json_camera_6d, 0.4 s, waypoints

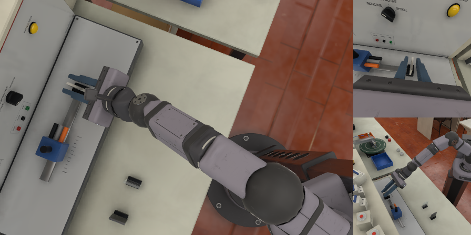R -267 -82 875, -75 -25 62, 37 -93 7, 28. Camera 970, 0 -8 -100
{"arm": {"position": [-0.267, -0.082, 0.875], "rotation": [-0.553, -0.281, -0.784, 0.369, -0.927, 0.072], "gripper": 0.028}}

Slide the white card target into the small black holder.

{"arm": {"position": [-0.254, -0.078, 0.864], "rotation": [-0.553, -0.280, -0.784, 0.369, -0.927, 0.071], "gripper": 0.039}}
